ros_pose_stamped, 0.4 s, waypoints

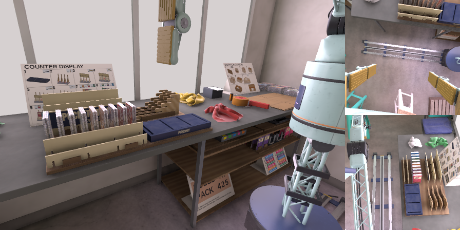R 467 973 337, 0 0 -100, -50 -87 0, 176. Base. Camera 306 1095 354, 42 -84 -34, -89 -46 4
pose: {position: {x: 0.4673, y: 0.9725, z: 0.3367}, orientation: {x: 0.966, y: -0.259, z: 0.000, w: 0.002}}
gripper: {position: 0.1759}
base: {forward: 0.0000, left: 0.0000, turn_left: 0.000}

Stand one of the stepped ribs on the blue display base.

pose: {position: {x: 0.5019, y: 0.9045, z: 0.3170}, orientation: {x: 0.984, y: -0.167, z: -0.002, w: 0.055}}
gripper: {position: 0.1273}
base: {forward: 0.0002, left: -0.0001, turn_left: 0.000}
